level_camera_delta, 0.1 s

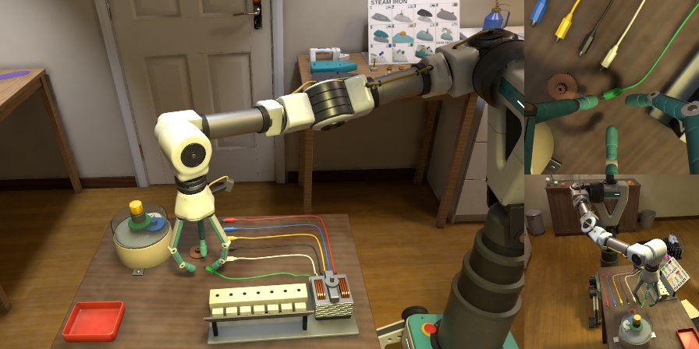R -156 676 673, -1 100 0, 11 0 -99, 40, tips 0 -26 200, 23 13 200, -23 13 199. Camera 719, -2 56 83, 100 4 0

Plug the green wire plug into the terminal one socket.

R504503501501520499490t500506500i495498500m504498500
